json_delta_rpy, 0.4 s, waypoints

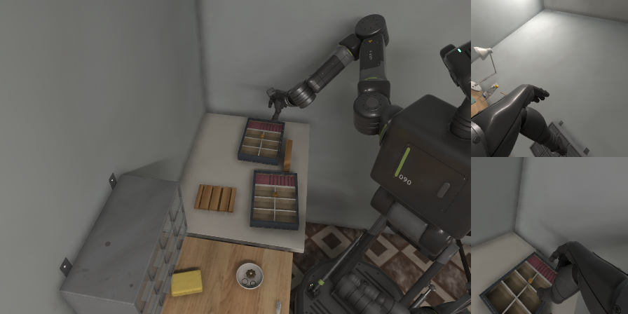R 25 -611 199, 17 -25 -95, -52 -84 13, 40, tips 15 9 125, 15 84 125, 6 44 75, -10 40 66, -21 39 59. L 510 95 480, 37 -92 15, -84 -40 -36, 96, tips 15 12 123, 21 -106 124, 4 -106 125, -13 -107 122, -28 -104 102. Camera 807 170 1075, -42 -55 -72, -79 61 0

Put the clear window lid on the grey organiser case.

{"done": true}
